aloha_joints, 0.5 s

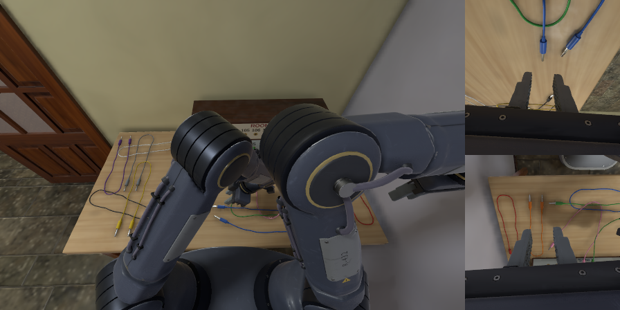R joints -64 45 -144 109 -151 -88 93, 238 -390 383, 10 1 -99, -10 99 0, 29. L joints -58 60 -18 102 -26 57 148, 357 14 113, 6 50 -87, -99 11 0, 29. Torso joints 587. Base. Head 0 52. Camera 47 -1 774, 61 0 -79, 0 -100 0
[-1.008, 1.039, -0.306, 1.779, -0.448, 1.002, 2.586, 0.26, -1.109, 0.781, -2.516, 1.906, -2.642, -1.534, 1.615, 0.26, 0.587, 0.000, 0.000, 0.000, 0.001, 0.909]

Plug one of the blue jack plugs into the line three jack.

[-0.946, 1.182, -0.341, 1.782, -0.447, 0.854, 2.632, 0.26, -1.109, 0.781, -2.516, 1.906, -2.642, -1.534, 1.614, 0.26, 0.587, 0.000, 0.000, 0.000, 0.001, 0.909]
